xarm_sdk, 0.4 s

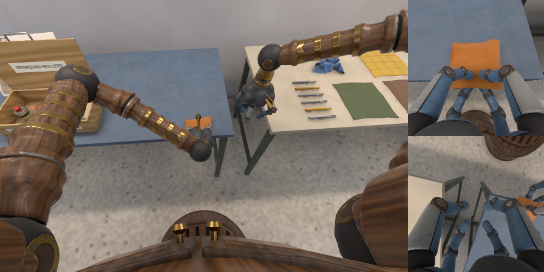R 603 -256 148, 0 0 -100, 51 86 0, 55, tips 0 -37 179, 37 0 179, 0 37 179, -37 0 179. L 573 -14 19, 67 -1 -74, 52 -71 47, 23, tips 0 22 176, 20 0 175, 0 -21 175, -20 0 175. Base. Camera 105 -7 793, 51 -3 -86, -7 -100 0
right.set_servo_cartesian([603.2, -256.4, 148.2, 179.9, 0.0, 149.1])
right.set_gripper_position(238)
right.move_thumb(0.0, -37.0, 178.7)
right.move_index(36.8, 0.0, 178.6)
right.move_middle(-0.1, 37.4, 178.8)
right.move_ring(-37.4, 0.1, 178.8)
left.set_servo_cartesian([573.1, -13.8, 18.9, 147.6, -28.1, 53.0])
left.set_gripper_position(101)
left.move_thumb(0.0, 22.1, 176.0)
left.move_index(19.7, 0.4, 175.3)
left.move_middle(-0.3, -20.7, 175.3)
left.move_ring(-19.9, -0.1, 175.4)
base.move(0.0, 0.0, 0.0)

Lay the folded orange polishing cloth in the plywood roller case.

right.set_gripper_position(237)
right.move_thumb(0.0, -37.1, 178.7)
right.move_index(36.9, 0.0, 178.5)
right.move_middle(-0.1, 36.8, 178.8)
right.move_ring(-36.8, 0.1, 178.8)
left.set_servo_cartesian([572.1, -14.2, 21.8, 147.6, -28.1, 53.0])
left.set_gripper_position(85)
left.move_thumb(0.0, 18.6, 178.9)
left.move_index(18.2, 0.4, 178.6)
left.move_middle(-0.3, -19.2, 178.6)
left.move_ring(-17.8, -0.1, 178.6)
base.move(0.2, 0.0, 0.0)
